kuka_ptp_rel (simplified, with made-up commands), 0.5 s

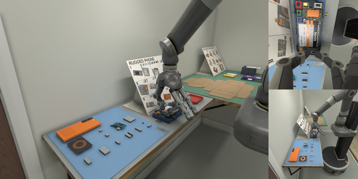R joints -76 29 -74 132 26 55 143, 436 74 865, 0 0 -100, -100 6 0, 15, tips 0 -25 174, 30 122 160, 0 13 175, -30 122 159. Torso joints 671. Base. Camera 131 664 1183, 61 -72 -33, -76 -65 -1

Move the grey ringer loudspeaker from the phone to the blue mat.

PTP_REL {A1 1.16, A2 0.61, A3 1.37, A4 0.19, A5 1.36, A6 -0.82, A7 -0.58}
GRIP(28.3)
SET_thumb({thumb_x 0.0, thumb_y -4.3, thumb_z 2.5})
SET_index({index_x 0.0, index_y 1.9, index_z -2.3})
SET_middle({middle_x 0.0, middle_y 10.9, middle_z 3.3})
SET_ring({ring_x 0.0, ring_y 1.4, ring_z -2.0})
